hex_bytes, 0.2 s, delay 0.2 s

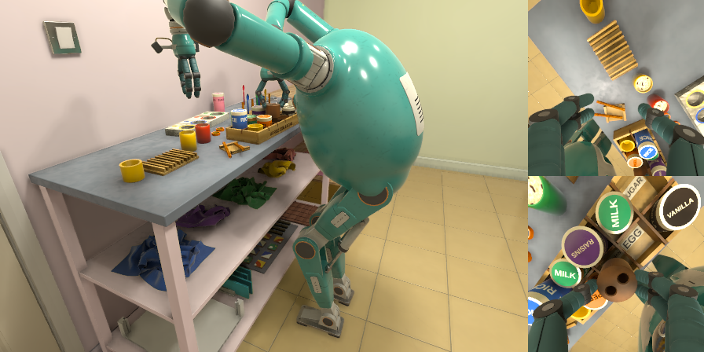R 27 216 1139, 0 100 1, 97 0 24, 48, tips 0 -33 145, 12 33 146, -12 33 146. L -221 122 876, 0 100 -1, -47 1 88, 61, tips 0 40 145, 12 -38 147, -12 -38 147. Base. Camera 1167, -1 41 91, 100 3 0

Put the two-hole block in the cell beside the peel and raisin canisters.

8077FF802800800800BBA800800800800800800800800800800800800800800800825800800800800800800800800800800800800
